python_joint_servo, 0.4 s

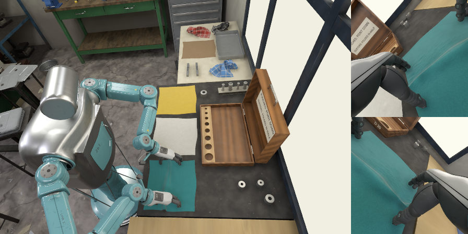R joints 87 64 -97 128 -147 66 -101, 491 -248 16, 3 0 -100, 100 -1 3, 90, tips 15 -6 124, 22 99 126, 4 99 125. L joints 86 8 -96 102 35 -90 97, 492 -41 16, 3 0 -100, -100 1 -3, 90, tips 15 5 125, 21 -99 126, 4 -99 125. Torso joints 221. Base. Camera 663 -535 1005, -12 63 -77, 99 4 -12
right.servo_j([1.515, 1.114, -1.694, 2.226, -2.564, 1.150, -1.762])
right.gripper.move(0.090)
right.move_thumb(0.015, -0.006, 0.124)
right.move_index(0.022, 0.099, 0.126)
right.move_middle(0.004, 0.099, 0.125)
left.servo_j([1.508, 0.136, -1.670, 1.788, 0.610, -1.580, 1.692])
left.gripper.move(0.090)
left.move_thumb(0.015, 0.005, 0.125)
left.move_index(0.021, -0.099, 0.126)
left.move_middle(0.004, -0.099, 0.125)
torso.move(0.221)
base.move(0.000, 0.000, 0.000)

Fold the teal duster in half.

right.servo_j([1.508, 1.105, -1.698, 2.209, -2.561, 1.144, -1.766])
right.gripper.move(0.088)
right.move_thumb(0.015, -0.004, 0.125)
right.move_middle(0.004, 0.098, 0.125)
left.servo_j([1.501, 0.132, -1.672, 1.775, 0.611, -1.573, 1.686])
left.gripper.move(0.089)
left.move_thumb(0.016, 0.004, 0.125)
left.move_index(0.021, -0.100, 0.126)
left.move_middle(0.004, -0.098, 0.125)
